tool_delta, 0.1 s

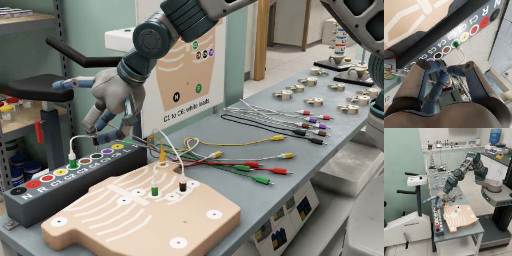R -205 333 796, -55 79 27, -72 -61 33, 125, tips 0 -25 161, 10 0 155, 0 118 143, -10 0 154. Base. Camera 459, 0 39 92, 100 0 0

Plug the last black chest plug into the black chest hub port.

R503492503500500500498t500502499i490500495m500500500r510500495 B500500500
